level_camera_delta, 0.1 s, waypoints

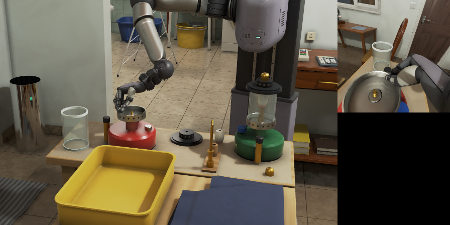R -153 601 1530, -29 75 -59, -93 -8 36, 0, tips 14 33 104, 15 42 105, 6 41 104, -8 36 47. Base. Camera 720, 1 37 93, 100 -2 0

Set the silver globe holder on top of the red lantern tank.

R500501501501500499500t503522490i502487495m499492496r500499501 B500500500
